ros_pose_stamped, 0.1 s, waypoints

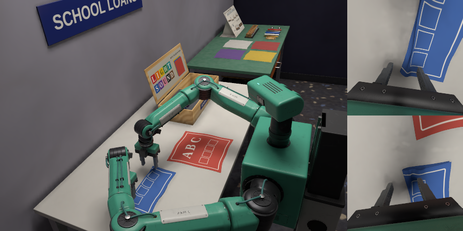R 622 -1 43, 0 0 -100, -100 0 0, 60. L 621 207 43, 0 1 -100, -100 -1 0, 60. Base. Camera 8 901 961, 39 -76 -52, -91 -42 -7
right_pose: {position: {x: 0.6220, y: -0.0008, z: 0.0429}, orientation: {x: 0.708, y: -0.706, z: -0.001, w: 0.002}}
right_gripper: {position: 0.0602}
left_pose: {position: {x: 0.6212, y: 0.2065, z: 0.0428}, orientation: {x: -0.710, y: 0.705, z: 0.003, w: 0.002}}
left_gripper: {position: 0.0596}
base: {forward: 0.0000, left: 0.0000, turn_left: 0.000}

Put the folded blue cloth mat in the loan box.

right_pose: {position: {x: 0.6208, y: 0.0007, z: 0.0498}, orientation: {x: 0.707, y: -0.707, z: -0.001, w: 0.001}}
left_pose: {position: {x: 0.6205, y: 0.2081, z: 0.0462}, orientation: {x: -0.707, y: 0.707, z: 0.003, w: 0.004}}
base: {forward: -0.0003, left: 0.0007, turn_left: 0.000}
